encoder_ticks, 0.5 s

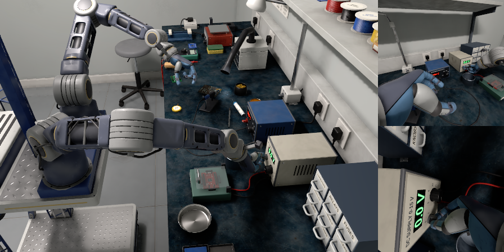R joints 40 62 53 95 89 -18 14, 864 -136 57, 76 59 -27, 0 -41 -91, 0, tips 12 30 105, 14 47 106, 5 38 53, -8 36 47. L joints 89 59 93 126 -40 21 33, 627 150 211, -1 -71 -70, -100 1 0, 27, tips 12 -12 105, 13 -66 105, 5 -36 62, -9 -33 55. Torso joints 538. Camera 570 -877 809, 5 78 -62, 100 -8 -3
2506,2751,2647,3129,3061,1841,2203,0,12,30,105,14,47,106,5,38,53,-8,36,47,3056,2724,3107,3481,1587,2286,2419,27,12,-12,105,13,-66,105,5,-36,62,-9,-33,55,538

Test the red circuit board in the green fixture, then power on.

2522,2728,2654,3169,3021,1834,2248,29,12,10,105,13,68,105,5,36,61,-8,34,54,3056,2724,3107,3481,1587,2286,2419,27,12,-12,105,12,-66,105,5,-36,62,-9,-34,55,538
